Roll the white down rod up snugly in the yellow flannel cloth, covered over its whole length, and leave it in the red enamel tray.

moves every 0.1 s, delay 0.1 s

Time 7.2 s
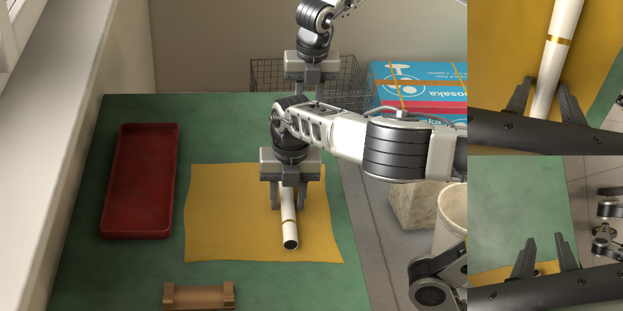C538 R545692538500600500600500499028e601622580 L531710479500600500600500499040e559629419

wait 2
R501503489 L500486499
R502507476 L501474497500500501500
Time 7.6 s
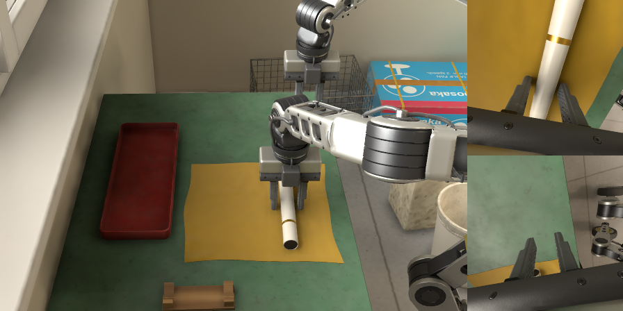C538 R545692536500600500600500499028e600622580 L531708479501600500600499499040e559628418

R503511464 L508473487
R503513458e481501477 L517480474e506479470
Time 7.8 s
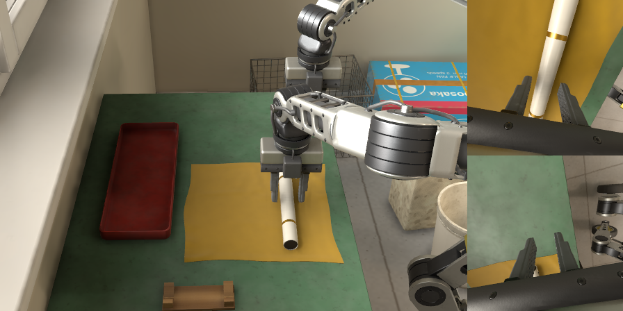C538 R546694529500600500600500499028e597623576 L532702477499600500600501499040e560624414

R503515455e480502474 L524490462e509482460
R503516457e481505474 L527499457e512489456
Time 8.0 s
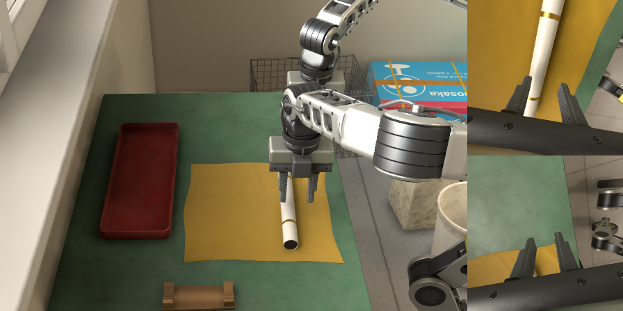C538 R546698519500600500600500499028e592623570 L537700469499600500600501499040e562619405

R502519464 L526508458
R501520472 L523513464
